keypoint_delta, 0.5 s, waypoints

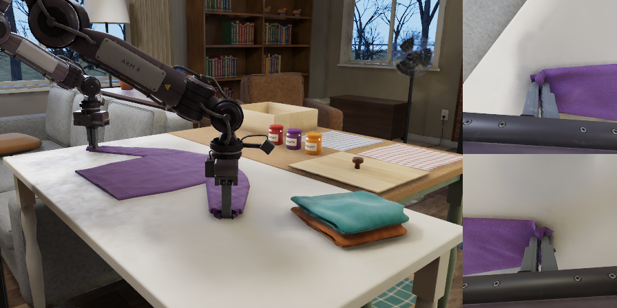R -9 352 859, 0 100 -1, 0 -1 -100, 4. L -482 351 1443, 0 100 1, 98 0 -21, 4. Base. Camera 367, 0 26 97, 100 0 0

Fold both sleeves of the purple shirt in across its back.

R499503500499499506499499497 L504465494505499493498499501 B500500500
